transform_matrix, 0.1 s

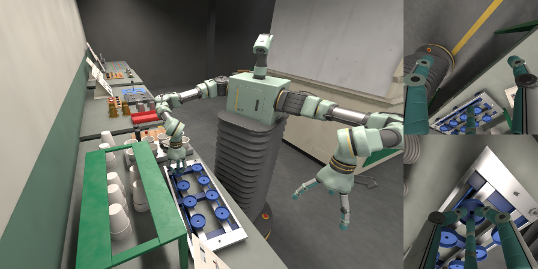R 491 -141 78, 0 0 -100, -95 30 0, 16, tips 0 -16 147, 14 8 147, -14 8 147. L 386 457 219, 0 0 -100, 62 78 0, 142, tips 0 82 147, 71 -41 147, -71 -41 147. Base. Camera 972 426 708, -66 -57 -49, -66 75 2
right matrix: -0.301 -0.954 -0.003 0.491 -0.954 0.301 0.005 -0.141 -0.004 0.004 -1.000 0.078; gripper: 0.016; thumb: 0.000 -0.016 0.147; index: 0.014 0.008 0.147; middle: -0.014 0.008 0.147
left matrix: -0.782 0.624 0.001 0.386 0.624 0.782 -0.002 0.457 -0.002 -0.001 -1.000 0.219; gripper: 0.142; thumb: 0.000 0.082 0.147; index: 0.071 -0.041 0.147; middle: -0.071 -0.041 0.147
base: 0.000 0.000 0.000

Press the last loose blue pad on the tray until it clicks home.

right matrix: -0.301 -0.954 -0.004 0.490 -0.954 0.301 0.003 -0.141 -0.002 0.005 -1.000 0.060
left matrix: -0.782 0.623 0.002 0.385 0.623 0.782 -0.002 0.458 -0.002 0.000 -1.000 0.219
